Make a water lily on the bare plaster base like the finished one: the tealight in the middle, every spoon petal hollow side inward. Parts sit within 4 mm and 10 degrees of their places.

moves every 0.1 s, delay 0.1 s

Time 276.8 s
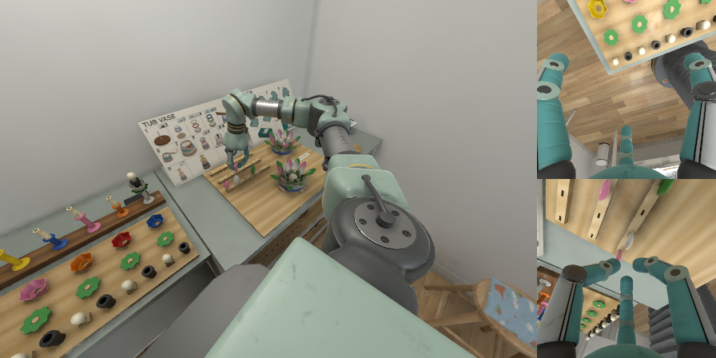C545 R468620383485599493568505427019t500483646i516509646m486509646e543559360 L348571242500600500563500578142t500582647i571459647m429459647e380527180 E449545

hold
hold
hold
hold
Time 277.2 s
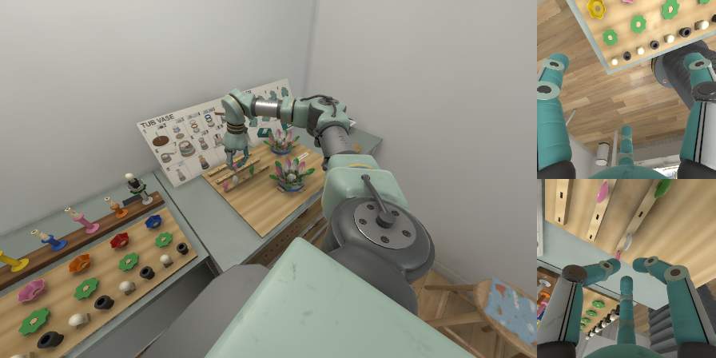C545 R467620383485599493568505427019t500483646i516509646m486509646e541559360 L347571242500600500563500578142t500582647i571459647m429459647e378527180 E449545

hold
hold
R502509498501500502500
R502520497502500503500
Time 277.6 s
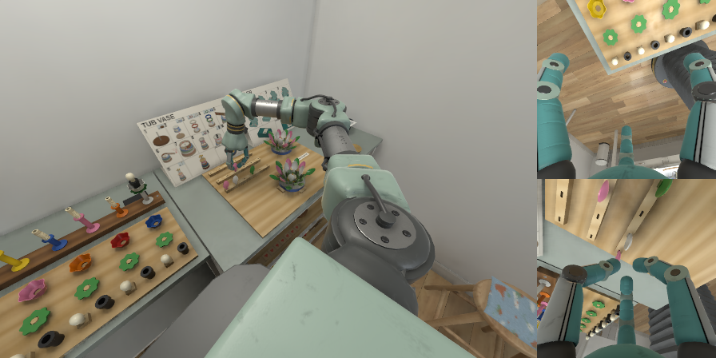C545 R467620383485599493568505427019t500483646i516509646m486509646e541559360 L347571242500600500563500578142t500582647i571459647m429459647e379527180 E449545

R501529498
R500531499
R499528500
R499526500
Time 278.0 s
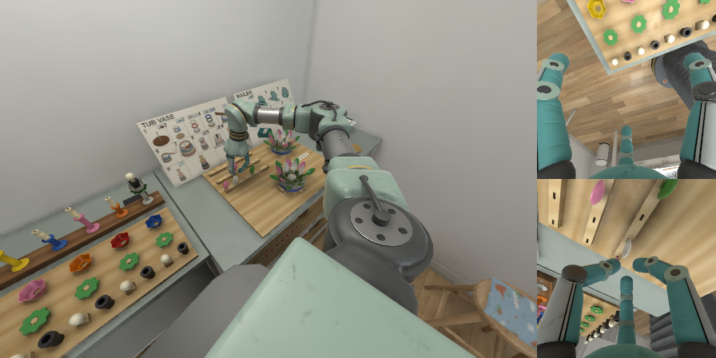C545 R467627383483598494568508427019t500483646i516509646m486509646e543562359 L347571242500600500563500578142t500582647i571459647m429459647e379527180 E449545

R499523501501500500500
R499520500t500504500i497498500m503498500
R500516500i496498500
R500511500t500504500i496498500m503498500
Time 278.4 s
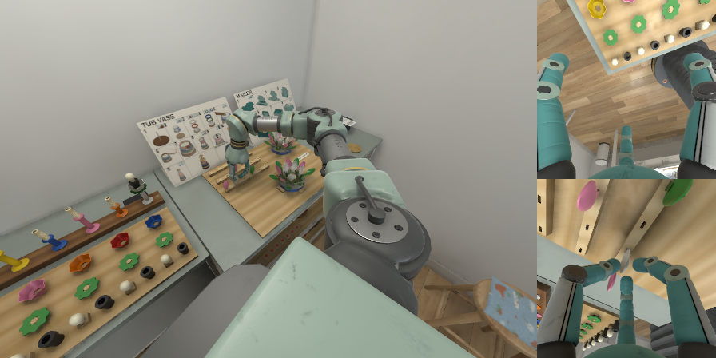C545 R467636383483598495568508427018t500483646i515508646m486508646e542566359 L347571242500600500563500578142t500582647i571459647m429459647e379527180 E449545

Rt500505500i496498500m504498500
Ri496498500m504498500
Rt500505500i496498500m504498500
Rt500502499i497499499m502498499
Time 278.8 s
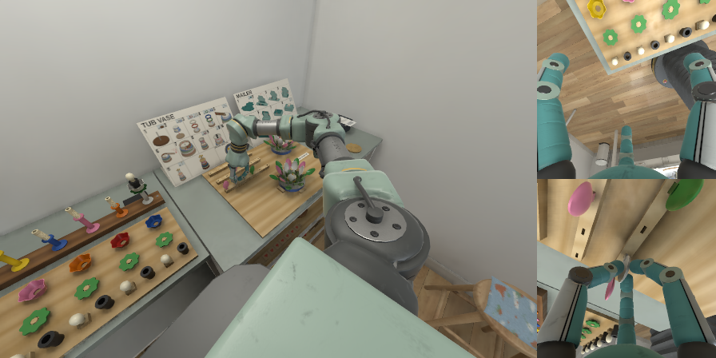C545 R467639383483598495568508427009t500488647i511506647m489507647e541568359 L347571242500600500563500578142t500582647i571459647m429459647e379527180 E449545

Rt500507496i492495495m508494495
R501498499t500511493i486491490m514491490
R501492498t500513493i485490490m515490490
R502483498i489491492
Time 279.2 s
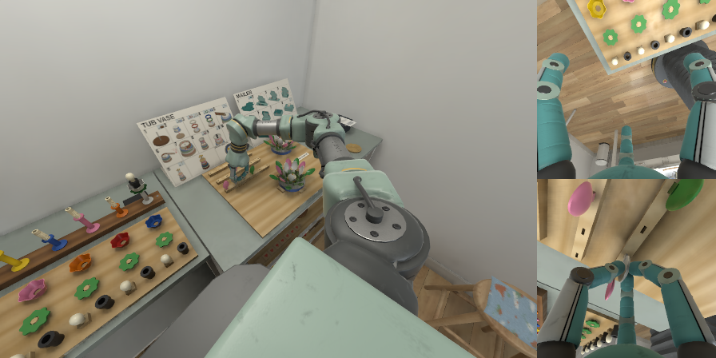C545 R467639383483598495568508427004t500489646i507506645m492506646e541568359 L347571242500600500563500578142t500582647i571459647m429459647e379527180 E449545

R506476497i491491493m512490491
R513473497501500501500
R527472495502500501500i492491494
R540471495503501501500
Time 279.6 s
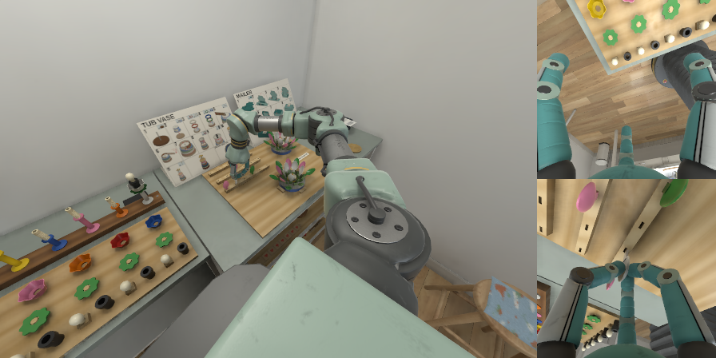C545 R468633383483598495568509427003t500489646i506505644m493506645e544565359 L348571242500600500563500578142t500582647i571459647m429459647e379527180 E449545

R557469493504502501500
R568467493505502502500t500513493m511489492
R578467492505502502500
R582468492505502502500i493490494m510489492
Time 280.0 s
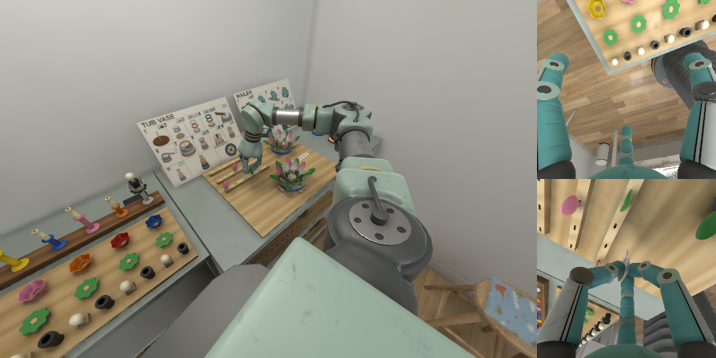C545 R483624382481598500567513427003t500489646i506505645m493506645e561560356 L348571242500600500563500578142t500582647i571459647m429459647e379527180 E449545

R584470492504502502500
R585474492504502502500
R583481493504502502500
R578490494505502501500e557494453
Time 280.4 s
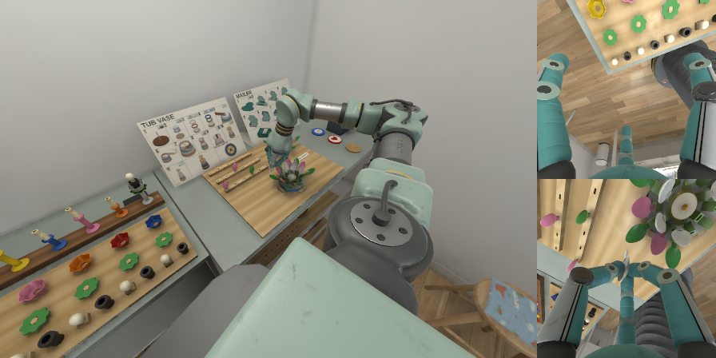C545 R509615380478597506565519426003t500489646i506505645m493505645e585556344 L347571242500600500563500578142t500582647i571459647m429459647e378527180 E449545

R566502495505502501500
R552514498504502501500i494490495m510488492
R535528501
R521536503501501501500
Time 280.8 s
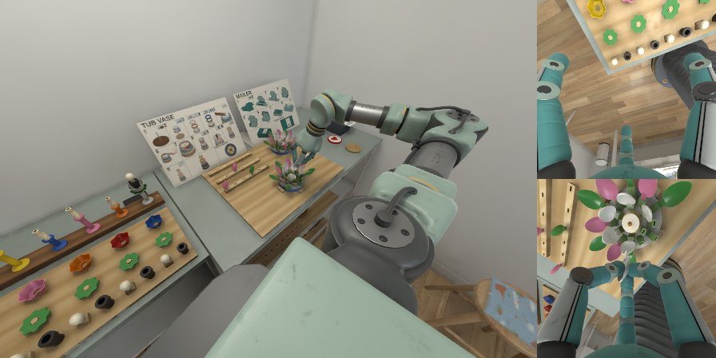C545 R532614380477597511563524426003t500489646i506505645m492505645e601554330 L347571242500600500563500578142t500582647i571459647m429459647e378527181 E449545

R509536504
R502529503501500500500
R499517501t500514492i495490495m509489492
hold
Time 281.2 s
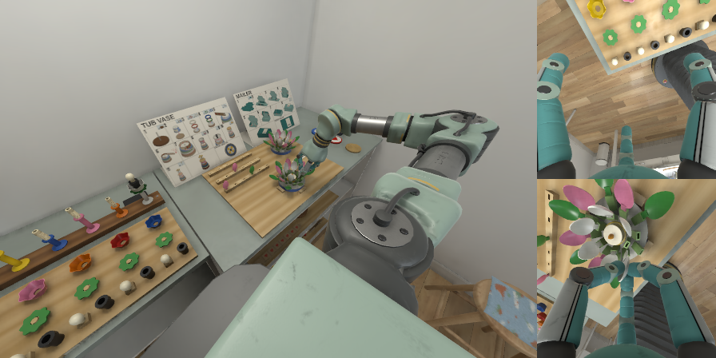C545 R537625381476596512562525426003t500489646i506505645m492505645e603555328 L347571242500600500563500578142t500582647i571459647m429459647e378527181 E449545

hold
hold
hold
Ri496490496m508488493
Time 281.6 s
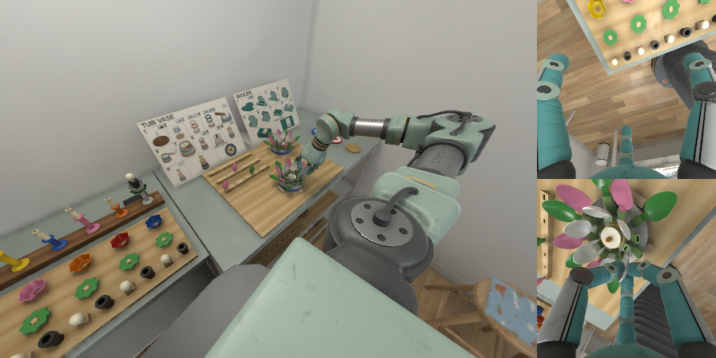C545 R537628381477596513562525426003t500489646i507504645m493505645e603555328 L347571242500600500563500578142t500582647i571459647m429459647e378527181 E449545

hold
hold
R500498499
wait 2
R500498500i497490496
R500498501500499499500
R500498501501498499500
R500499501501497499500
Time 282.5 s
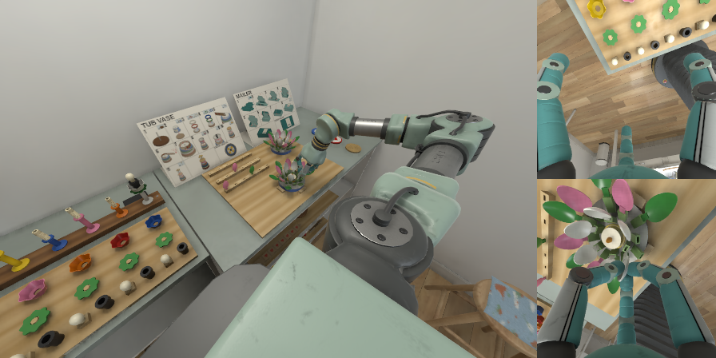C545 R537627382477596513562525426003t500488646i507504645m492505645e602555328 L347571242500600500563500578142t500582647i571459647m429459647e378527181 E449545

R499501501501497499500t499515491m507488493
R499503501
R499505500
R499505500
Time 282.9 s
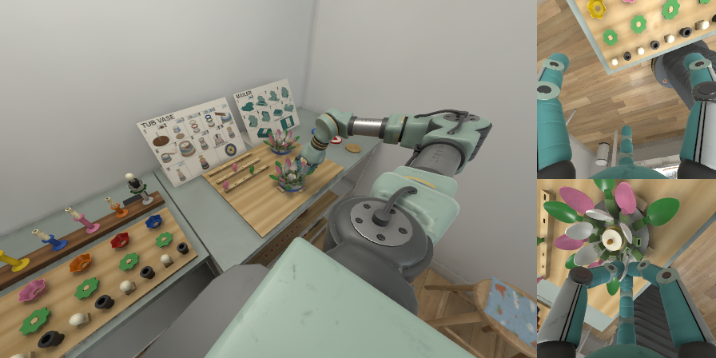C545 R536628382477597513565525428003t500488646i507504645m492504645e602555329 L347571242500600500563500578142t500582647i571459647m429459647e378527181 E449545

R499505500
R499505500
R500498498
Rt499516492i498491497
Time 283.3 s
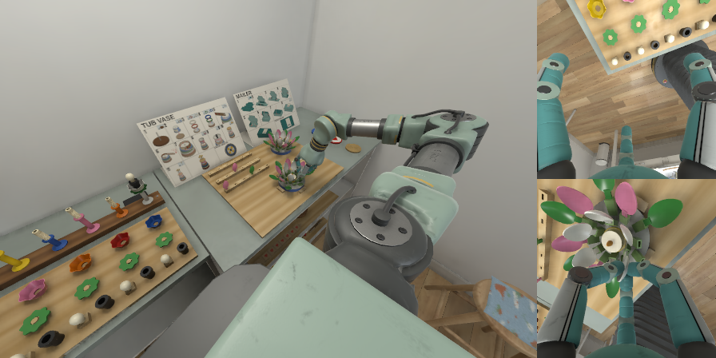C545 R536629383477597513565525428003t500488646i507504645m492504645e601555330 L347571242500600500563500578142t500582647i571459647m429459647e378527181 E449545

hold
hold
R501498499
hold
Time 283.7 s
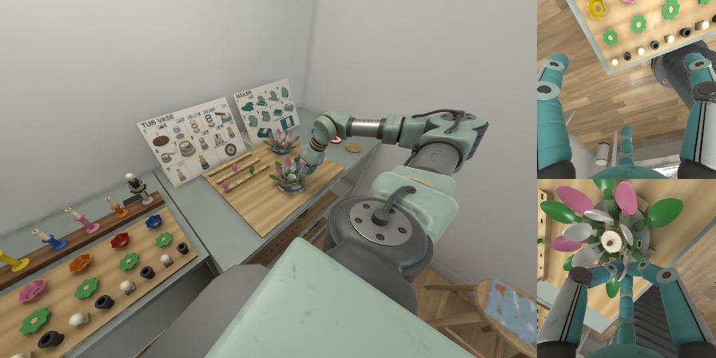C545 R536629383478597513565525428003t500488646i507504645m492504645e601555330 L347571242500600500563500578142t500582647i571459647m429459647e378527181 E449545

R501497498
R501495498
R501493498
R501491498
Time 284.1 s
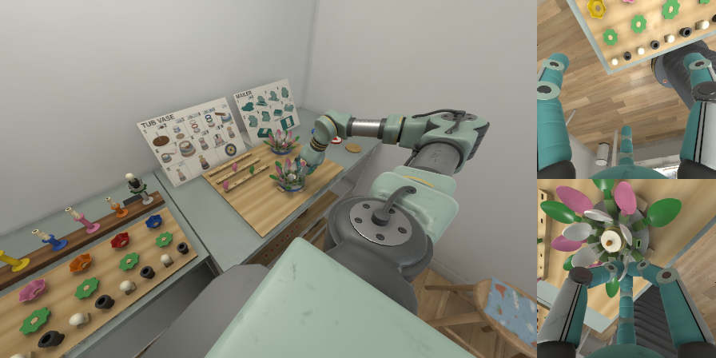C545 R536629383478597513565525428003t500488646i507504645m492504645e601555330 L347571242500600500563500578142t500582647i571459647m429459647e378527181 E449545

R501492498
hold
hold
hold
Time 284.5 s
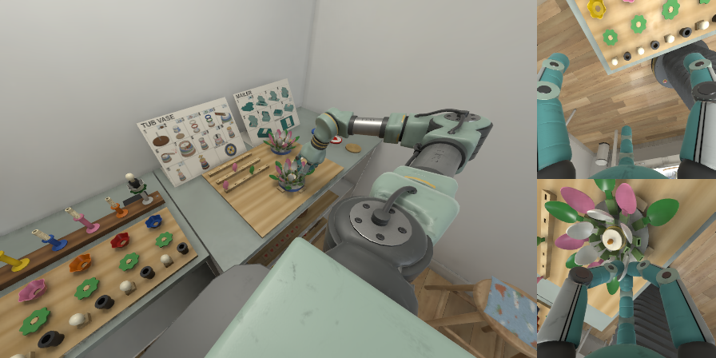C545 R537627382478597513565525428003t500488646i507504645m492504645e602554329 L347571242500600500563500578142t500582647i571459647m429459647e378527181 E449545

hold
R500500498501500500500
R500501497502500501500
R500503497503500501500
R500504498
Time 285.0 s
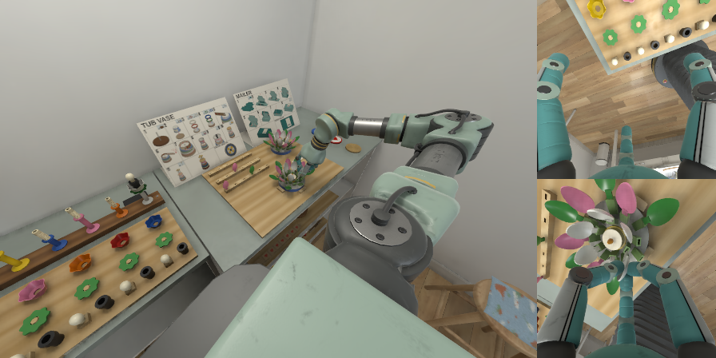C545 R537628382477596514565526429003t500488646i507504645m492504645e602554329 L347571242500600500563500578142t500582647i571459647m429459647e378527181 E449545

R499505500
R499506500
R499505500
R499505500
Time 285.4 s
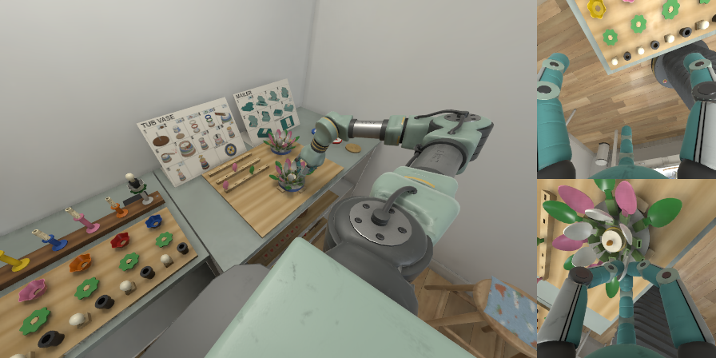C545 R536630382477596515565527429003t500488646i507504645m492504645e602554329 L347571242500600500563500578142t500582647i571459647m429459647e378527181 E449545

R499505500
R499505500
R499505499
R499505499
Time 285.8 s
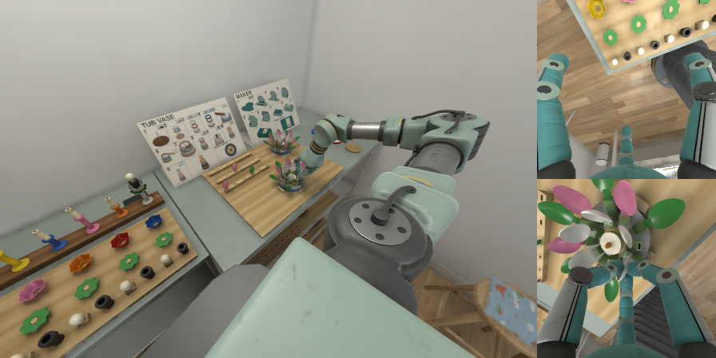C545 R536632383477596515565527429003t500488646i507504645m492504645e602555329 L347571242500600500563500578142t500582647i571459647m429459647e378527181 E449545

R500504499
hold
hold
hold
